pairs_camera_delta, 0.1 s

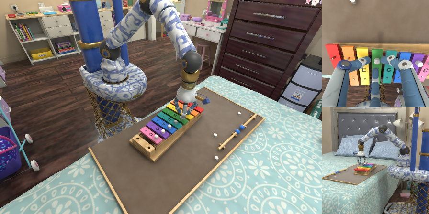R 108 29 724, -2 77 64, -94 20 -27, 28, tips 0 -22 146, 19 11 146, -19 11 146. Base. Camera 597, 1 -77 -64

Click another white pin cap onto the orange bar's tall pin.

position x=+38 y=+7 z=-12 rotation rx=+0.1 ry=-6.2 rz=-5.1 grip=+1 thumb thumb_x=+0 thumb_y=-1 thumb_z=+0 index index_x=+0 index_y=+0 index_z=+0 middle middle_x=+0 middle_y=+1 middle_z=+0 | base forward=+0 left=+0 turn_left=+0.0
